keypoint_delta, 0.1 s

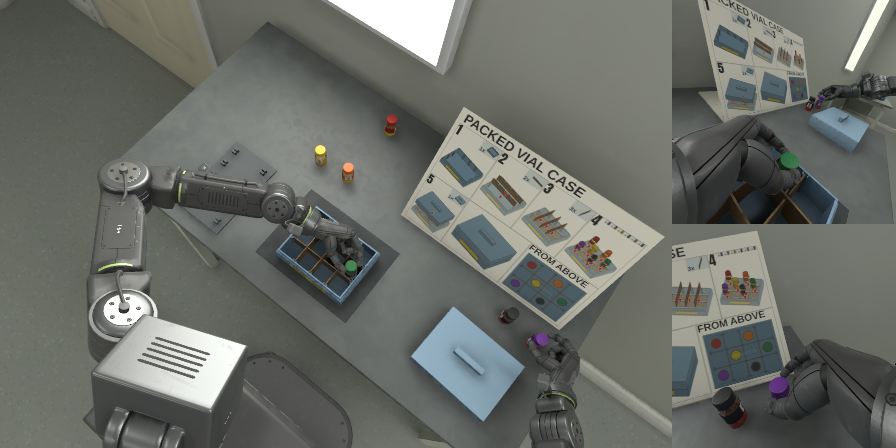R 417 1036 155, -27 63 73, 94 0 35, 19, tips 13 18 105, 13 62 105, 5 36 62, -9 34 56, -18 32 50. L 32 1032 313, 31 57 -76, -93 0 -38, 11, tips 14 -23 104, 13 -56 105, 5 -38 53, -8 -36 47, -19 -35 42. Base. Camera 1093, 0 93 37, 100 0 0

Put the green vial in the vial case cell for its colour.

R500500500506501502495501497t500505500i500496500m500501500r500500500l500500500 L498501500499499499507499504t500501500i500498500m500500501r500501500l500500500 B500500500
